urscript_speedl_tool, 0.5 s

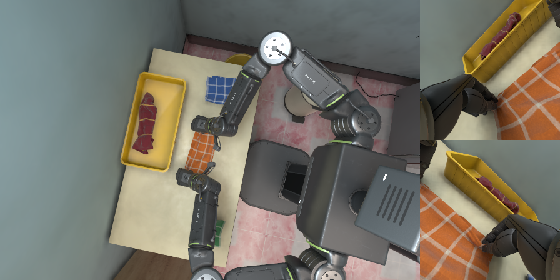R -46 978 120, 0 100 -1, -97 0 26, 0, tips 12 33 105, 18 41 105, 4 42 106, -11 38 102, -23 40 92. L -98 978 -61, 0 100 -1, 96 0 -27, 0, tips 13 -37 105, 19 -44 106, 6 -42 105, -10 -38 102, -23 -40 92. Base. Camera 995, 0 100 8, 100 0 0

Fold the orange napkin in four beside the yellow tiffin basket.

speedl(in_tool([0.000, 0.007, -0.001, 0.00, 0.00, 0.00]), a=5) # right
rq_move(153) # right
set_thumb([-0.008, -0.103, 0.033]) # right
set_index([0.004, 0.076, 0.018]) # right
set_middle([-0.002, 0.059, 0.011]) # right
set_ring([-0.001, 0.043, 0.000]) # right
set_little([-0.002, 0.046, 0.000]) # right
speedl(in_tool([0.002, -0.006, -0.001, 0.00, 0.00, 0.00]), a=5) # left
rq_move(149) # left
set_thumb([-0.007, 0.107, 0.033]) # left
set_index([0.004, -0.076, 0.016]) # left
set_middle([-0.002, -0.061, 0.009]) # left
set_ring([-0.002, -0.051, 0.001]) # left
set_little([0.001, -0.048, 0.000]) # left
set_base([0.000, 0.000, 0.000])
